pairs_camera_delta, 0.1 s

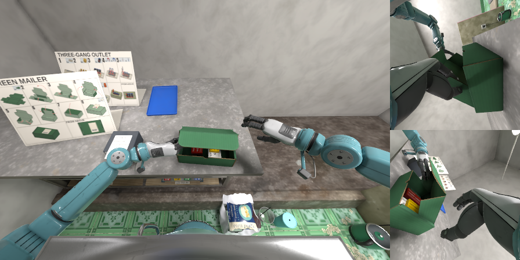R 215 4 482, -30 2 95, -76 -62 -23, 69, tips 15 5 124, 21 89 125, 4 89 125. L -59 39 537, 48 -40 78, -87 -6 49, 4, tips 15 -38 123, 22 -51 125, 5 -64 123. Base. Head 0 50. Camera 1392, 0 -64 -77

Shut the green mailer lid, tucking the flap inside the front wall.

R: position x=+1 y=-6 z=+0 rotation rx=-5.1 ry=+1.4 rz=+4.3 grip=+1 thumb thumb_x=+0 thumb_y=+0 thumb_z=+0 index index_x=+0 index_y=+0 index_z=+0 middle middle_x=+0 middle_y=+0 middle_z=+0 | L: position x=+0 y=+1 z=+1 rotation rx=-0.2 ry=+0.2 rz=+0.2 grip=-4 thumb thumb_x=+6 thumb_y=-9 thumb_z=-2 index index_x=-2 index_y=+11 index_z=-5 middle middle_x=+0 middle_y=+0 middle_z=+0 | base forward=+0 left=+0 turn_left=+0.0
